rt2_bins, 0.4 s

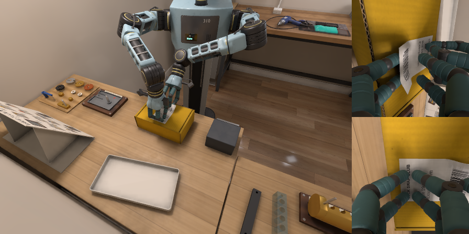R 591 -139 96, 0 0 -100, -95 31 0, 3, tips 19 -10 131, 19 10 131, -19 10 131, -19 -9 131. L 513 -113 105, 70 -23 -68, 64 -21 74, 21, tips 19 18 131, 19 -19 130, -19 -18 131, -19 17 131. Base. Camera 1070 22 647, -66 -12 -74, -14 99 -3

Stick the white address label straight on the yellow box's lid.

0 127 128 126 128 128 128 239 128 127 128 128 128 128 128 128 127 128 128 128 129 127 130 130 132 128 197 128 128 128 128 128 128 128 128 128 128 129 128 128 128 128
